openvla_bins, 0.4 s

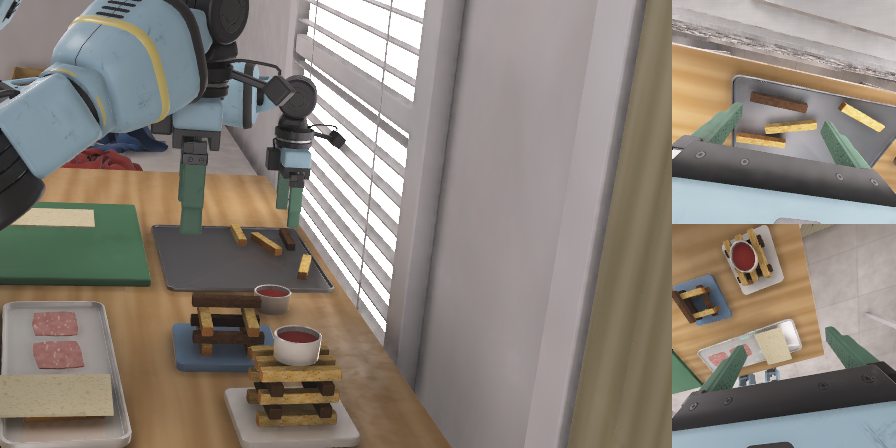R -154 -19 1129, -10 96 28, 15 29 -94, 110. L -87 -23 1923, -10 96 26, 21 28 -94, 110. Base. Camera 589, 10 -96 -28

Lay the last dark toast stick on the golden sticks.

128 128 128 128 128 128 255 128 135 136 128 128 128 255 128 128 128
